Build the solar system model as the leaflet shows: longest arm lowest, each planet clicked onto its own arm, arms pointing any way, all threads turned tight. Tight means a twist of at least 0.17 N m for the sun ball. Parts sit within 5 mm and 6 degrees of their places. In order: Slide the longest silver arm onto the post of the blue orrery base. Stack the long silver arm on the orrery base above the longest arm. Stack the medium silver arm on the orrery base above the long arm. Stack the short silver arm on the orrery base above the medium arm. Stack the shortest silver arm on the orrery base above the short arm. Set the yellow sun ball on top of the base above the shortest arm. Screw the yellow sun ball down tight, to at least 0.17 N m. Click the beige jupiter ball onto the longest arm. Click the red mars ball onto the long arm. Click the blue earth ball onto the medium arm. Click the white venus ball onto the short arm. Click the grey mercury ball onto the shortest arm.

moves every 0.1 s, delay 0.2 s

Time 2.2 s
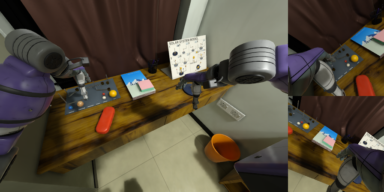C546 R544573320500600500469500595096t515488623i521606624m504606625r487607622e619514265 L437570328500600500531500405096t515512623i521394624m504394625r488393622e409566256 E482546

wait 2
Li501500500r500511501
Li502500500m501500500r500542494
Li502500500m502500500r502563467
Lr503550448
Lr502522456
Lr501502478
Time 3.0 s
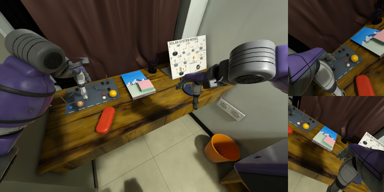C546 R544573320500600500469500595096t515488623i521606624m504606625r487607622e619514265 L437570328500600500531500405096t515512623i523395624m505394625r488438613e409566256 E482546

Lr500500492
hold
R500499500 L500499500
Re500499499 Le500501502
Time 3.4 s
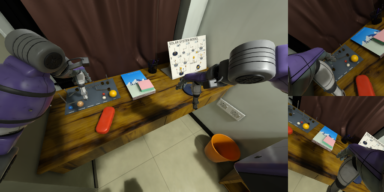C546 R544573320500600500469500595096t515488623i521606624m504606625r487607622e619514265 L437570328500600500531500405096t515512623i523394624m506394625r490460568e409566256 E482546

R500499501e499499498 L500499500e500504505
Re498500497 Le500506507
Re498501496 Le500507509
Re498502495 L500498500e500507509
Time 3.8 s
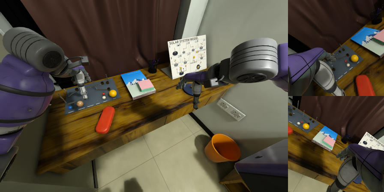C546 R544572320500600500468500595096t515488623i521606624m504606625r487607622e619512264 L437568328500600500531500405096t515512623i523394624m506394625r490460566e409565256 E482546

R500499499e498504494 Le501509510
Re498505493 Le501508511
Re498507493 L500500500e501509511
Re498508494 Le497505510
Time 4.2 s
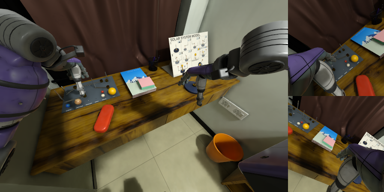C546 R544565318500600500468500595096t515488623i521606624m504606625r487607622e619506261 L438561327500600500531500405096t515512623i523394624m506394625r490460566e409561259 E482546

R500500500e498509494 Le492500508
Re498509495 L500500500e490497505
Re498509496 Le491497504
R500501500e499509497 Le493497503
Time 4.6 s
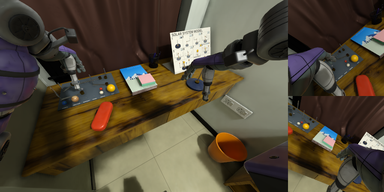C546 R545556316500600500468500595096t515488623i521606624m504606625r487607622e619501256 L439553325500600500531500405096t515512623i523394624m506394625r490460566e409555261 E482546

Re499508497 L500501500e494498503
hold
hold
hold
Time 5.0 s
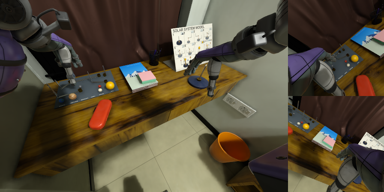C546 R545550315500600500469500595096t515488623i521606624m504606625r487607622e618498253 L439546323500600500531500405096t515512623i523394624m506394625r490460566e406548261 E482546

hold
hold
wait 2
R501501500
R503501501500499500500
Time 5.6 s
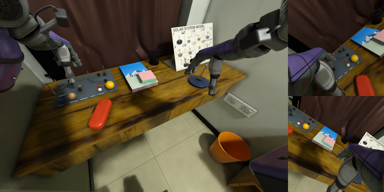C546 R545549315500600500469500595096t515488623i521606624m504606625r487607622e618498253 L439546323500600500531500405096t515512623i523394624m506394625r490460566e406547261 E482546

R505500501500498500500
R508500501499497499500
R510501500499496499500
R512502500499495500500e506510488
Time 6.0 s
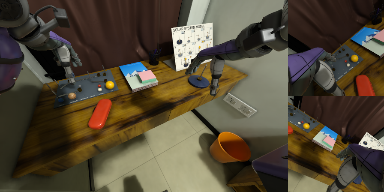C546 R547549315500600500467500594096t515488623i521606624m504606625r487607622e619499252 L439546323500600500531500405096t515512623i523394624m506394625r490460566e405547261 E482546

R514502501500493500500e506513488
R514502501500492501500e507514487
R514503501501491502500e507515486
R513504501501491502500e507516487
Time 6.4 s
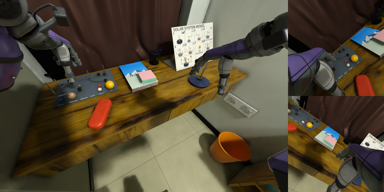C546 R552549315501600499459501591096t515488623i521606624m504606625r487607622e621502248 L439545323500600500531500405096t515512623i523394624m506394625r490460566e406547261 E482546

R513504501502490502500e506519489
R511505501502489503500e506521490
R508505502504488504500e506524491
R506506503504488505500e505523493
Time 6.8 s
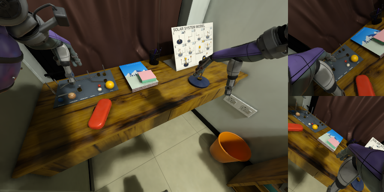C546 R557551316497600501446497584096t515488623i521606624m504606625r487607622e624509242 L439545323500600500531500405096t515512623i523394624m506394625r490460566e406547261 E482546

R504506504505488505500e504522495
R503506504506488505500e502521497
R501505504506489504500e502519498
R500505504506490504500e501516499
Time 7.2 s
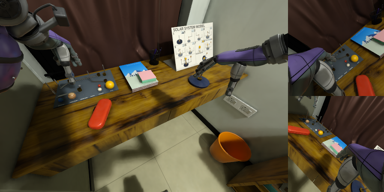C546 R559553317489599507433488573096t515488623i521606624m504606625r487607622e626518239 L439546323500600500531500405096t515512623i523394624m506394625r490460566e406547261 E482546

R499504504505492504500e501516500
R498504503505493503500e500513501
R498503503504495502500e500511502
R499502503503496501500
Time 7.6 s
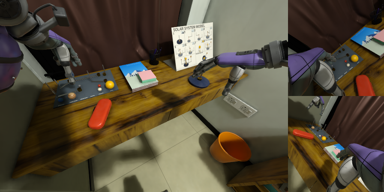C546 R559555319482598513425478562096t515488623i521606624m504606625r487607622e626525239 L439545323500600500531500405096t515512623i523394624m506394625r490460566e406547261 E482546

R499501502502498501500
hold
hold
hold
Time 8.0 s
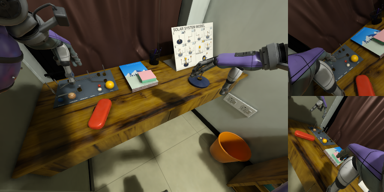C546 R558556320479597516422474558096t515488623i521606624m504606625r487607622e626528239 L439545323500600500531500405096t515512623i523394624m506394625r490460566e406547261 E482546

B502499497
B507498488
B515495475
B523491462
B530488449
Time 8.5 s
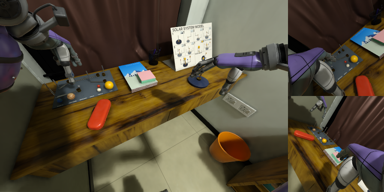C546 R558556320479597516423474558096t515488623i521606624m504606625r487607622e626528239 L439545323500600500531500405096t515512623i523394624m506394625r490460566e406547261 E482546

B536485439
B541484432
B544482426
B546481422
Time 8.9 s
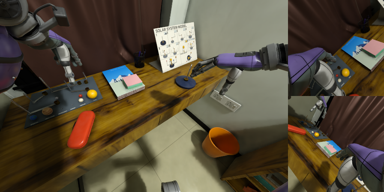C546 R558556320479597516423474558096t515488623i521606624m504606625r487607622e627528239 L439545323500600500531500405096t515512623i523394624m506394625r490460566e406547261 E482546

B546480421
B545481423
B543482426
B540483431
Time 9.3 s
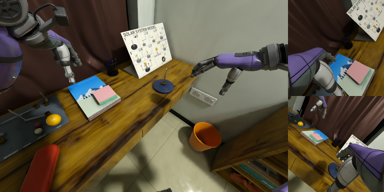C546 R558556320479597516423474558096t515488623i521606624m504606625r487607622e627528239 L439546323500600500531500405096t515512623i523394624m506394625r490460566e406547261 E482546

B536485438
B529488450
B523491461
B515495475
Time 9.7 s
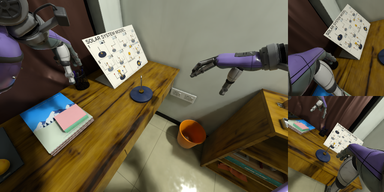C546 R558556320479597516423474558096t515488623i521606624m504606625r487607622e626528238 L439546323500600500531500405096t515512623i523394624m506394625r490460566e406546260 E482546

B507498488
hold
R500499498
hold
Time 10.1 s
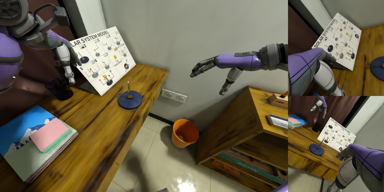C546 R558556320479597515423474558096t515488623i521606624m504606625r487607622e626528238 L439546323500600500531500405096t515512623i523394624m506394625r490460566e406547261 E482546

hold
hold
E513503
E540508
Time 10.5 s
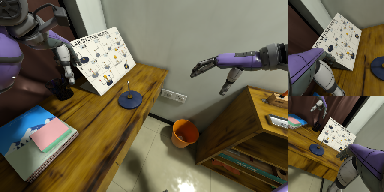C546 R558556320479597516423474558096t515488623i521606624m504606625r487607622e626528239 L439545323500600500531500405096t515512623i523394624m506394625r490460566e406547261 E482546

E575514
E606520
E627524
E631525
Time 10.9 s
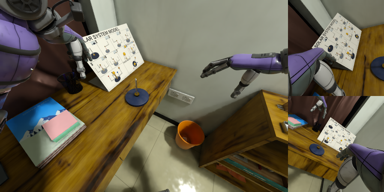C547 R569555312481597518430474567096t515488623i521606624m504606625r487607622e627528223 L452545330500600500519500402096t515512623i523394624m506394625r490460566e410546273 E489547

E618522
E589517
E554510
hold
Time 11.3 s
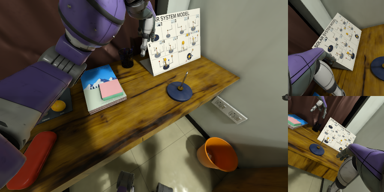C553 R602553268493597525473474593096t515488623i521606624m504606625r487607622e608526162 L509543342500600500468500405096t515512623i523394624m506394625r490460566e445544313 E519553

hold
hold
hold
hold
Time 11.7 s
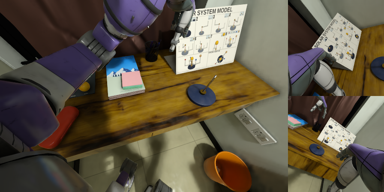C555 R608552249498597526491474596096t515488623i521606624m504606625r487607622e594525144 L530542339500600500451500413096t515512623i523394624m506394625r490460566e461543322 E530555

hold
L489497503500499500500t500496501i500507501m500504500e488496502
L475495506500497500500t500491501i500513501m500509500e473491504
L459495509500496500500t500489501i501514501m500512500e455488503
L450498512500495500500t500487500i501512500m500512500e441483500
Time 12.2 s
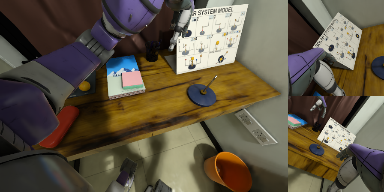C555 R608552249498597526491474596096t515488623i521606624m504606625r487607622e593525144 L527541340500600500451500413096t515510624i523399625m506396625r490460566e460543323 E530555

L445499513500495500500t500488500i500511500m500512500e432478494
L443500513500494500500t500488500i500511500m500512500e431478487
L443499513499494500500t500487500i500511500m500512500e439484482
L443500513499494500500t500488500i500511500m500512500e446492478
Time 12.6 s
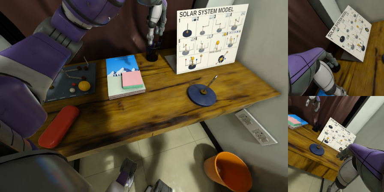C555 R608552249498597526491474596096t515488623i521606624m504606625r487607622e593525144 L506540345500600501458501409065t515494624i524416626m506412625r490460566e437536322 E530555

L443500513500494500500t500490500i500505500m500511500e449494474
L442501513500494500500t500498500i500504500m500505500
L443502513500495500500t500498500i500502500m500504500
L443503514500494501500t500501500m500501500
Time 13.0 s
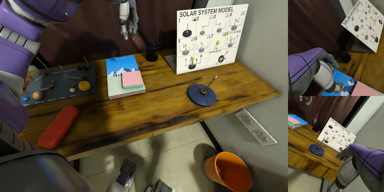C555 R608552249498597526491474596096t515488623i521606624m504606625r487607622e593525144 L483540350500600500466501406038t515480624i524427626m506427625r490460566e413531313 E530555

L444503513500494501500t500491499i499505499m500505499r500499499
L444504513500494500500t500498500i500501500m500501500
L444506513500495500500t500494499i500502499m500503499
L444508513500494500500t500501500i500498500m500498500r500500501
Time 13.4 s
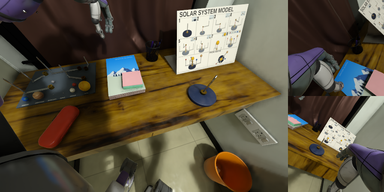C555 R608552249498597526491474596096t515488623i521606624m504606625r487607622e593525144 L459542355500600500473500404031t515477624i523431625m506430625r490460566e395525298 E530555

L445511513500494500500i500498500
L444514513500494500500
L446517513500495500500
L447520512500495500500
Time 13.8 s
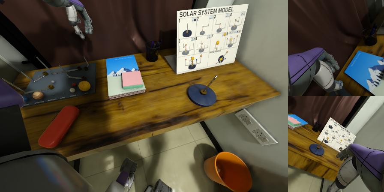C555 R608552249498597526491474596096t515488623i521606624m504606625r487607622e593525144 L436546361500600500481500402032t515476624i523429625m506429625r490459566e385515281 E530555

L450525512500495500500
L452531511500494501500
L458538510501495501500
L464543508501496500500
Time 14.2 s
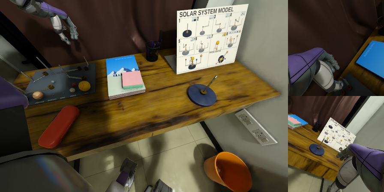C555 R608552249498597526491474596096t515488623i521606624m504606625r487607622e593525144 L414555366501600500488500401033t515477624i523429625m506429625r490459566e382509273 E530555

L474549506500496500500
L484551504500497501500e501510508
L492546502500498501500
L498534501
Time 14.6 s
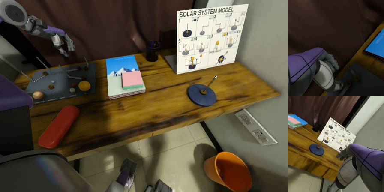C555 R608552249498597526491474596096t515488623i521606624m504606625r487607622e593525144 L401573368500600500495500400033t515477624i523429625m506429625r490459566e382510273 E530555

L500518500
hold
hold
hold
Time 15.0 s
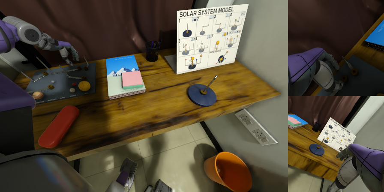C555 R608552249498597526491474596096t515488623i521606624m504606625r487607622e593525144 L399586369500600500496500400033t515477624i523429625m506429625r490459566e382513276 E530555

L500500500
L500500500500499500500
L501500501500496500500
L502501502500491500500
L502506502500486500500
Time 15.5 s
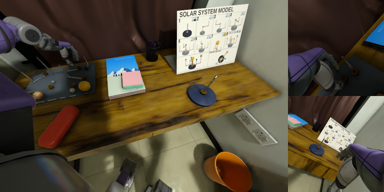C555 R608552249498597526491474596096t515488623i521606624m504606625r487607622e593525144 L399586369500600500497500400033t515477624i523429625m506429625r490459566e382513276 E530555

L502511501500483500500
L501516501500484500500
L500519501501486500500
L500520500500491500500
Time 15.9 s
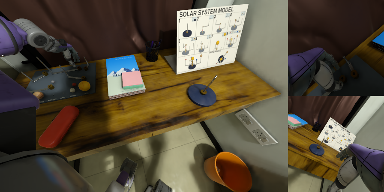C555 R608552249498597526491474596096t515488623i521606624m504606625r487607622e593525144 L400589369500600500517500401033t515477624i523429625m506429625r490459566e383514277 E530555

L500519499
L500512499
L500504500
hold
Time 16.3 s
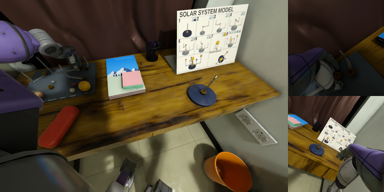C555 R608552249498597526491474596096t515488623i521606624m504606625r487607622e593525144 L400596369500600500527500404033t515477624i523429625m506429625r490459566e384517281 E530555

Lt500498500i500502500m500502500
Lt500496500i500504500m500504500
Li500504500
Lt500497500i500504500m500504500
Lt500497500i500504500m500504500
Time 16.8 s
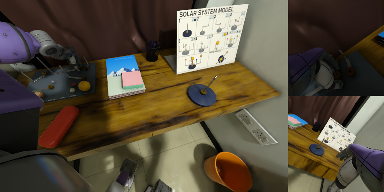C555 R608552249498597526491474596096t515488623i521606624m504606625r487607622e593525144 L400597369500600500527500404027t515474624i523432625m506432625r490459566e384517281 E530555

Li500504500m500504500
Lt500497500i500504500m500504500
Lt499497500i500504500m500504500
Lt499497500i500505500m501504500
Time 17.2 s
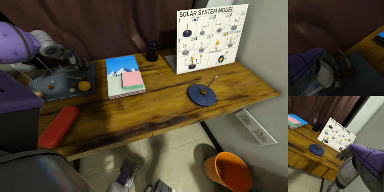C555 R608552249498597526491474596096t515488623i521606624m504606625r487607622e593525144 L400597369500600500527500404020t516471624i523437625m506436625r490459566e384517281 E530555

Lt500501500i500499500m501502500
Lt501494498i500502499m500501499r500500499
Lt501487496i499505498m499504498r500500497
L499500499t501485496i499507498m499505498
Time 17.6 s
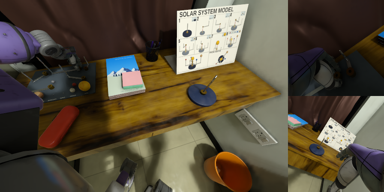C555 R608552249498597526491474596096t515488623i521606624m504606625r487607622e593525144 L400597369500600500527500404018t515472624i524438626m507439625r490459566e384517281 E530555

L496500494m500506498r500500497
L493500488i499508497m500507497r500500497
L491500484
L491500485r500500497
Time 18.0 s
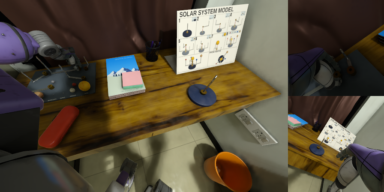C555 R608552249498597526491474596096t515488623i521606624m504606625r487607622e593525144 L399597368500600500527500404014t515468624i524438625m506439625r490459563e384516280 E530555

L494500490
Lt502490497i498505499m500505498r500499497
Lr500499497
hold
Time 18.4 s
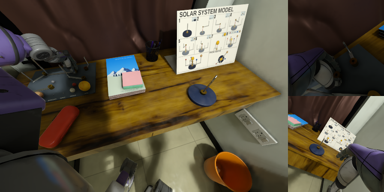C555 R608552249498597526491474596096t515488623i521606624m504606625r487607622e593525144 L396597363500600500527500404014t515469624i524440625m506439625r490459559e383513276 E530555

Lt502492498i499504499m500504499
Lt500497499i500502499m500501499r500500501
Lt500501500i501500500m500499500
Li500499500m500499500
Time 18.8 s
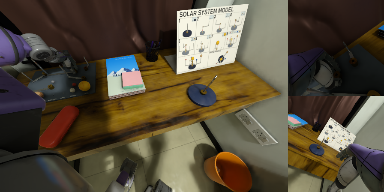C555 R608552249498597526491474596096t515488623i521606624m504606625r487607622e593525144 L396597363500600500527500404015t515469624i523439625m506439625r490458557e383513276 E530555

Lt500501500i500498500m500498500
Lt500502500i500497500m500497500
Lt500506500i500493500m500493500r500501502
Lt500506500i500493500m500493500r500501504
Lr500501505
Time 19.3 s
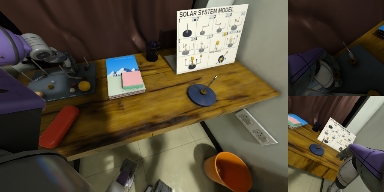C555 R608552249498597526491474596096t515488623i521606624m504606625r487607622e593525144 L396597363500600500527500404020t515471624i524436625m506436625r490458558e383513276 E530555

Lr500501505
Lr500500504
L500499500
L500498500
